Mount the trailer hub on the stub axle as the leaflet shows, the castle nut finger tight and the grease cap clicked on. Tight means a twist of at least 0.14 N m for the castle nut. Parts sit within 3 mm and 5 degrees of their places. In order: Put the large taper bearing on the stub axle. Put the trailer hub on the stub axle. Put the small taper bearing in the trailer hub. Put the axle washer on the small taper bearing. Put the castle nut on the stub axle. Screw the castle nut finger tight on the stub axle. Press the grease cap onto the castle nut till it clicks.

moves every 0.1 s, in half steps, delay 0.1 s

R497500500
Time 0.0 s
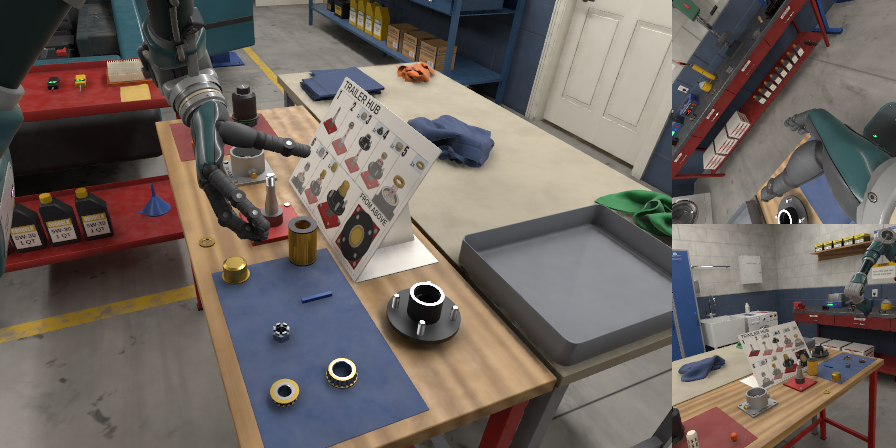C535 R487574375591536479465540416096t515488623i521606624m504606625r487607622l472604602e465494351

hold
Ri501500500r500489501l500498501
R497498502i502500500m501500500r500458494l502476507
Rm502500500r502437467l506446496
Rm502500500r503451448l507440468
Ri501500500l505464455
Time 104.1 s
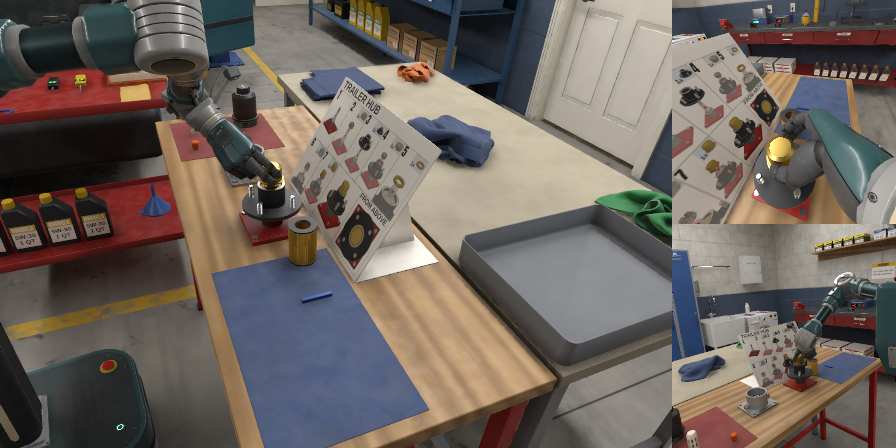C535 R470626476559577525541498409039t515520624i524574625m506575625r490542556l478541551e444544423

R497514500
R497514500
R498518501498500501500
R498518501
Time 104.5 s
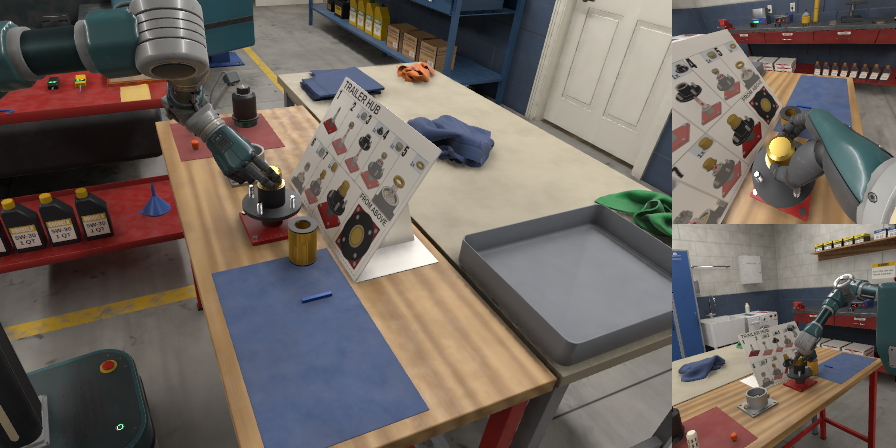C535 R470628476560576525541498409039t516520624i524574625m507575625r490542556l478541551e444545424

hold
Rt502527493m499484496r500501500
R498514501
R498508501
R498500501e498492501
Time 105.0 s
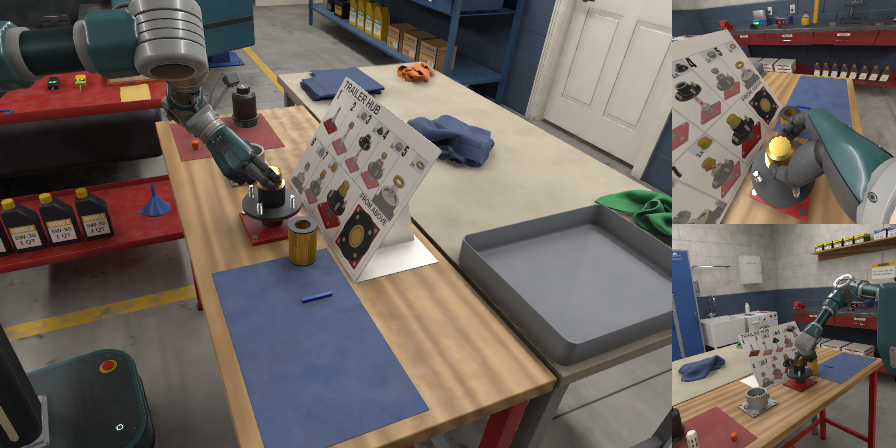C535 R470628476560576525541497409039t517520624i525574625m507575625r490543556l478541550e444545424

R498494501
R498490501
hold
hold
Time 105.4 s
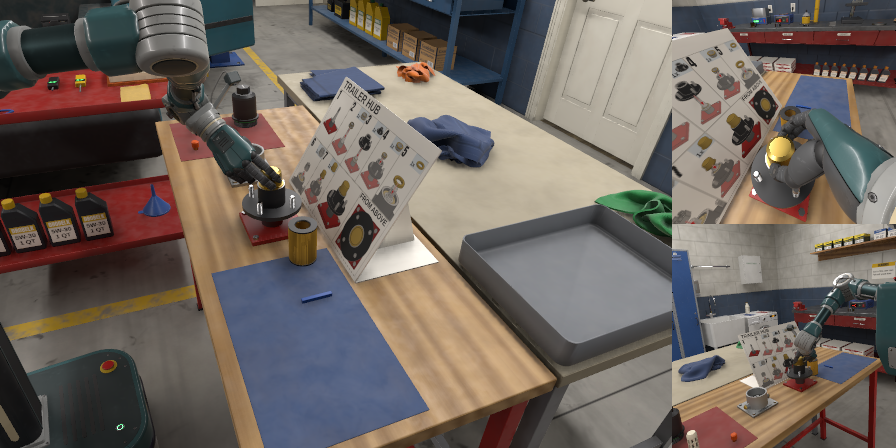C535 R470627476558577525541498409039t515520624i524574625m506575626r490543556l478541550e444544424

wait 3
Rt502514497i499493499m500492498
Rt501500500i501500500m500499500
Rt500499500i500501500m500501500
Rt501499500i500501500m500502500
Rt500499500i500502500m500502500
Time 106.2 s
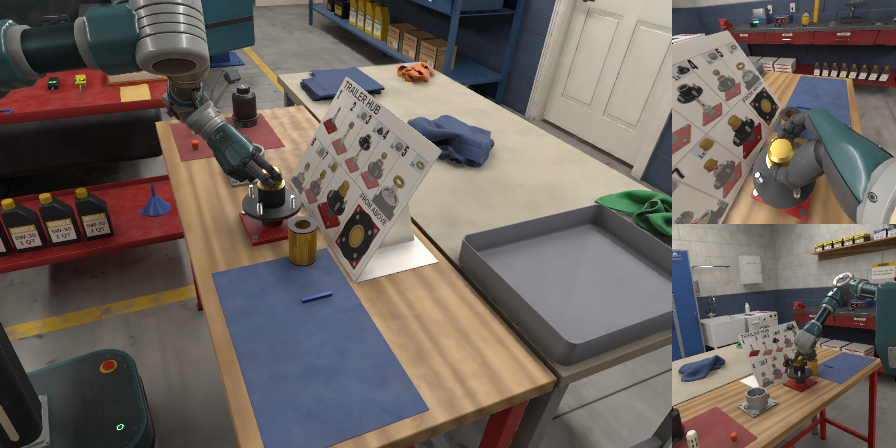C535 R470626476559577525541498409043t515518624i524576625m506577626r490543556l478541550e444543424

Rt500498500i500503500m500503500
Rt500492500i500508500m500507499r500498503l501498502
Rt500487500i500513500m500512499r500497504l501498505
Rt500486500i500513500m500512499r500498507l500499504
Ri500507500l500500506
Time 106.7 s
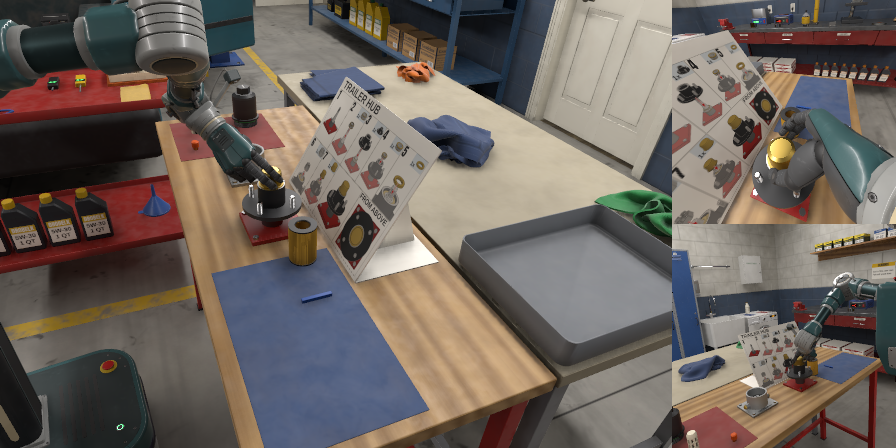C535 R470627476559577525541498409064t515508624i524587625m506587625r490541560l479539554e444543424

Rr500500504
Rt501499500
Rr500500502
Rl500499501
R492488499
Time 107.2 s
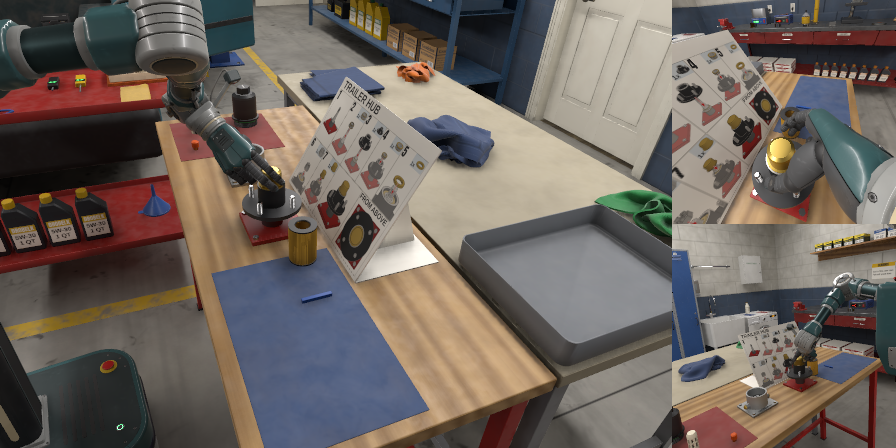C535 R470627476559577525541498409075t515501624i524591625m506592625r490540565l478540559e444543424

R484472495
R474456492
R466448488
R456440480
